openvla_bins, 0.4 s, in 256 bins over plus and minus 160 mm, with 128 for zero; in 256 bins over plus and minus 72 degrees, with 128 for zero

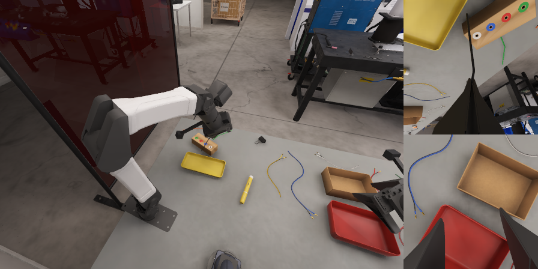R 511 172 550, -8 32 94, 92 -34 19, 75. L 43 8 700, 40 40 82, -10 -87 47, 2. Camera 646, 0 -69 -72

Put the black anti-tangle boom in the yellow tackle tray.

128 128 128 128 128 128 255 126 152 131 125 109 164 0
